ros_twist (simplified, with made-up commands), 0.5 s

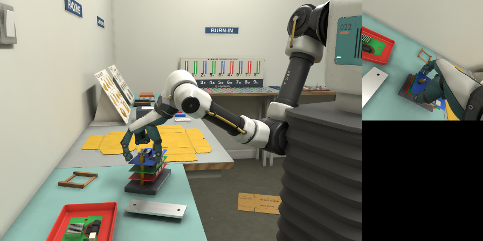R 498 -278 901, 0 -2 -100, 78 -63 1, 67, tips 15 6 125, 24 87 125, 6 88 125, -10 41 64, -22 39 57. Base. Camera 757 500 1190, -42 -88 -22, -90 43 0

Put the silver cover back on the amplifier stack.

twist: {linear: {x: 0.000, y: 0.000, z: 0.041}, angular: {x: 0.00, y: 0.00, z: 0.00}}
gripper: {position: 0.067}
thumb: {thumb_x: 0.000, thumb_y: 0.000, thumb_z: 0.000}
index: {index_x: 0.000, index_y: 0.000, index_z: 0.000}
middle: {middle_x: 0.000, middle_y: 0.000, middle_z: 0.000}
ring: {ring_x: 0.001, ring_y: -0.002, ring_z: 0.002}
little: {little_x: 0.000, little_y: 0.000, little_z: 0.002}
cmd_vel: {linear: {x: 0.000, y: 0.000}, angular: {z: 0.000}}
